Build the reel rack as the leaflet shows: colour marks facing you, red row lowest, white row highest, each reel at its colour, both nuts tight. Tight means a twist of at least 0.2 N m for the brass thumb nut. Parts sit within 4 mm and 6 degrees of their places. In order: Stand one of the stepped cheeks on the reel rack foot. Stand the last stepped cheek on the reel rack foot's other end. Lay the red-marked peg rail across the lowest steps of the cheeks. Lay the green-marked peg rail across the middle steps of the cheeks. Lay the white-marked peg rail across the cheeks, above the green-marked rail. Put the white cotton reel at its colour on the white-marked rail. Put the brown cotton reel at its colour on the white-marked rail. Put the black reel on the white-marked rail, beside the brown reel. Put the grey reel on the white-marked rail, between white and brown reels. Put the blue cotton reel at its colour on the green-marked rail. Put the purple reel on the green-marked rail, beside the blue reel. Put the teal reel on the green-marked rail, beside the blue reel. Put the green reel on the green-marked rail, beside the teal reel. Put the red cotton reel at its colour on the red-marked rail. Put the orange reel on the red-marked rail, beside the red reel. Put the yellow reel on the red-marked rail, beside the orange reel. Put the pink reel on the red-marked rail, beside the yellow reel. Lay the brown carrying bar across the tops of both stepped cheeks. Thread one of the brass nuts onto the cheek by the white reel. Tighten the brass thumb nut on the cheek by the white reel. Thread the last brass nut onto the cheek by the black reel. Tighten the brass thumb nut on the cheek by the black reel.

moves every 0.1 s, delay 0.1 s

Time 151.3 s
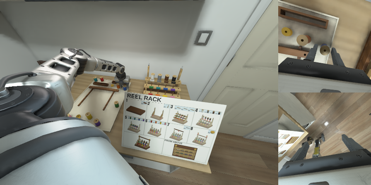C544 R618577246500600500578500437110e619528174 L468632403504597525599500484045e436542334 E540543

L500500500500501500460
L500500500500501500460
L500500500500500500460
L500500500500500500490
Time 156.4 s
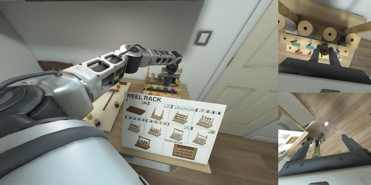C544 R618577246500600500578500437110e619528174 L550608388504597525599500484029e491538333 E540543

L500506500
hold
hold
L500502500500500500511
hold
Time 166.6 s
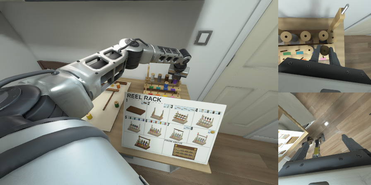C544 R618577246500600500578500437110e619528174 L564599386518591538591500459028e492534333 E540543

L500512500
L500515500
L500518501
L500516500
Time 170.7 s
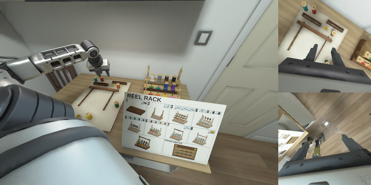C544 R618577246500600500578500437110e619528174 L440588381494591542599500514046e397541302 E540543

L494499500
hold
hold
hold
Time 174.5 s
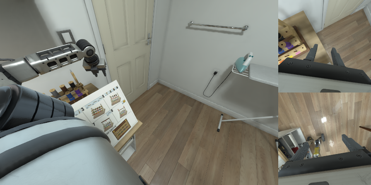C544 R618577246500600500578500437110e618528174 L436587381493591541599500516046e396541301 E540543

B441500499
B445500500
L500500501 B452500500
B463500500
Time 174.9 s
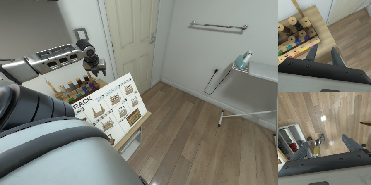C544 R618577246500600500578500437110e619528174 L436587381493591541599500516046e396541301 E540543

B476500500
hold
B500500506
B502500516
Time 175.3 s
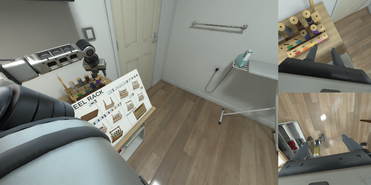C544 R618577246500600500578500437110e619528174 L436587381493591541599500516046e396541301 E540543

B500500528
L498500498 B499500538
R499500501 L498500499 B499500548
B500500557
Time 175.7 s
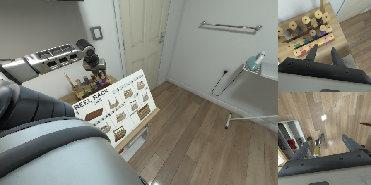C544 R618577246500600500578500437110e619528174 L436587381493591541599500516046e396541301 E540543

R500500501 L499500500 B500500565
L499500500500499500500 B500500571
B499500575
B499500577
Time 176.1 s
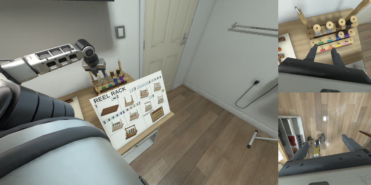C544 R618577246500600500578500437110e619528174 L435587381493591541599500517046e396541301 E540543

B500500577
B500500576
L500500500 B500500573
B500500569
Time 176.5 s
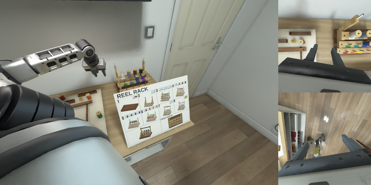C544 R618577246500600500578500437110e620528178 L435587381493591541599500517046e394541298 E540543

B500500563
B500500555
L501500500 B500500546
B500500536
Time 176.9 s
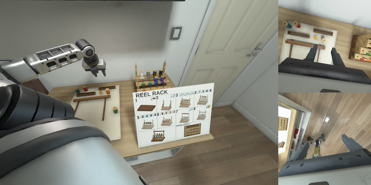C544 R618577246500600500578500437110e619528174 L435587381493591541599500517046e396541300 E540543

L501500500 B500500526
R500500499 L501500500 B500500514
R501500498 L502500500500501500500
R501500499
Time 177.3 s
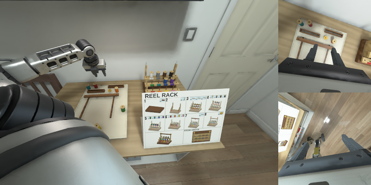C544 R618577246500600500578500437110e619528174 L436587381493591541599500517046e396541301 E540543

hold
hold
hold
L495496502
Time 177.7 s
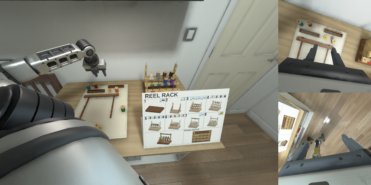C544 R618577246500600500578500437110e619528174 L436587381493591541599500516046e396541301 E540543

L489494506500499500500
L478505511500497500500
L469518516500496500500
L463526519500496500500
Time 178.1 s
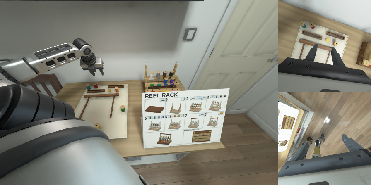C544 R618577246500600500578500437110e619528174 L429588384492591541598500519046e396541300 E540543

L461527520500495500500
L460527520501495500500e503501505
L460528520501496500500e505500508
L460528520501496500500
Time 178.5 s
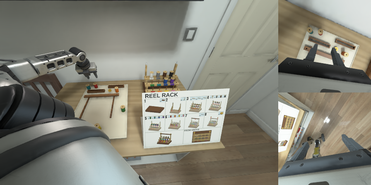C544 R618577246500600500578500437110e619528174 L412600392490591540597500526046e396541301 E540543

L460528520500495500500
L461527520500495500500
L463525520501496501500
L470522516501496501500e527495529
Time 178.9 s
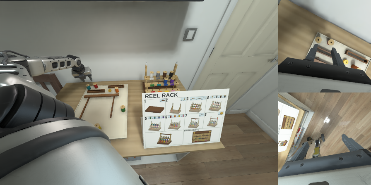C544 R618577246500600500578500437110e619528174 L394613401487591539595500532046e402538310 E540543

L479519512
L489516507
Re501499500 L496511503e508510506
L499506501501499500500
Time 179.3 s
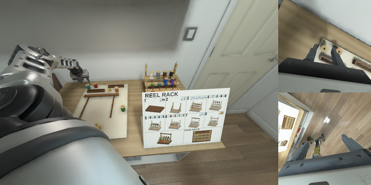C544 R618576246500600500578500437110e619528174 L386619405485591539594500535046e412536321 E540543

hold
L501500500500500500500
hold
hold
L502509501
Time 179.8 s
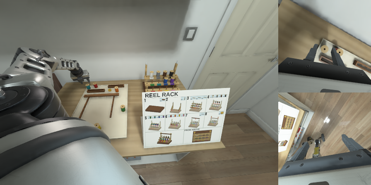C544 R618576246500600500578500437110e619528174 L386620405485591540594500535046e412538321 E540543

L503518501
L503521501
L501519500
L500514500
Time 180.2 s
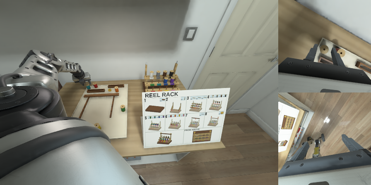C544 R618576246500600500578500437110e619528174 L387626405485591540594500535046e416541323 E540543

L500509500
hold
hold
hold
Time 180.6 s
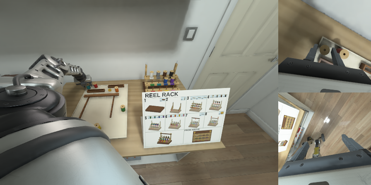C544 R618576246500600500578500437110e619528174 L387631405485591540594500535046e418545325 E540543

L500500500500500500460
L500500500500500500460
L500500500500500500463
hold
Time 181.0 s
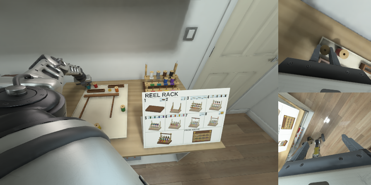C544 R618576246500600500578500437110e619528174 L387631405485591540594500535028e418545325 E540543

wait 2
L500486500
L501472500
L509465498499501500500
L518464498
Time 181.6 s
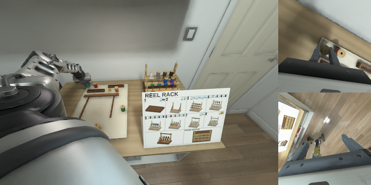C544 R618576246500600500578500437110e619528174 L388623405485591539594500535028e412538321 E540543

L530469499500502500500
L542476499
L550481498500502500500
L552485498500503500500
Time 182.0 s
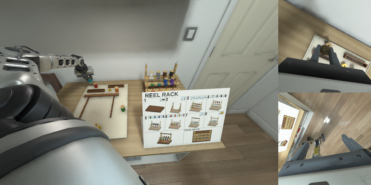C544 R618576246500600500578500437110e619528174 L400612405486591540594500533028e406535316 E540543

L552487498500503500500
L553487498500503500500
L553487497500503500500
L552487497500503500500
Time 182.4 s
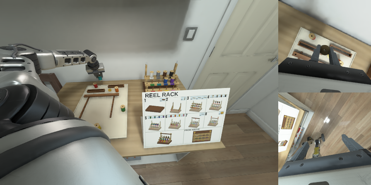C544 R618576246500600500578500437110e619528174 L423605404487591540596500529028e407534317 E540543

L552487498500503500500
L553487498
L553487497500502500500
L552487497500503500500e521498516
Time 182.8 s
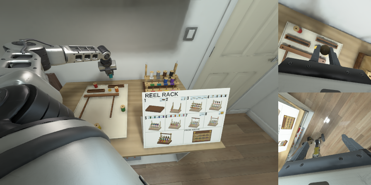C544 R618576246500600500578500437110e619528174 L446599403489590541597500526028e413532322 E540543

L552487497499503499500
L553487497499503499500
L553487498500503500500
L552487498500503500500
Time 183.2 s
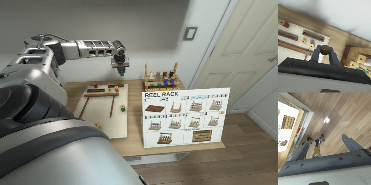C544 R618576246500600500578500437110e619528174 L469593402491591541598500522028e424530330 E540543

L552487498500503500500
L552487497
L552486497501502500500
L552486498501503500500e541492508
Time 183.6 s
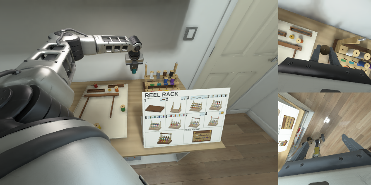C544 R618576246500600500578500437110e619528174 L492587402492591541598500518028e439528336 E540543

L552487498500503500500e543491505
L553487498500503499500e546492503
L553491497500503499500e546498500
L553496497500503500500e549502496
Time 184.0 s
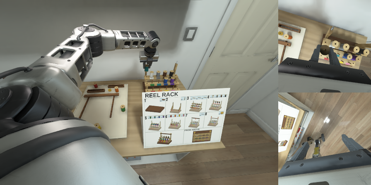C544 R618576246500600500578500437110e619528174 L518581401495591542599500513028e464525339 E540543

L546511498
L537527498501502500500
L524535499
L511533500
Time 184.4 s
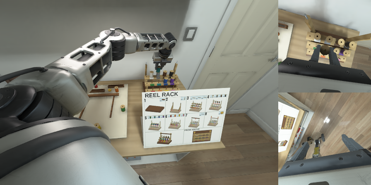C544 R618576246500600500578500437110e618528174 L536586400495591542599500511028e479529337 E540543

L503525500
L500516500
L500508500
hold
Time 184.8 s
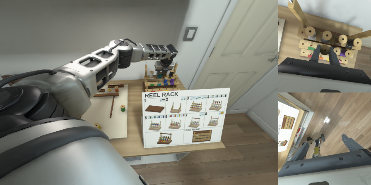C544 R618576246500600500578500437110e619528174 L539598400496591542600500510027e483535336 E540543

hold
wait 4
L499505500
L499509500
L499511500
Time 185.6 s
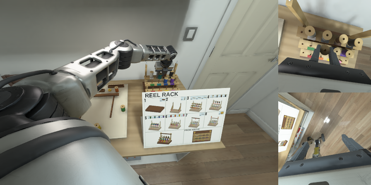C544 R618576246500600500578500437110e619528174 L539599400496591542600500510027e483536336 E540543

L501511500
L500515500
L500518500
L500516500
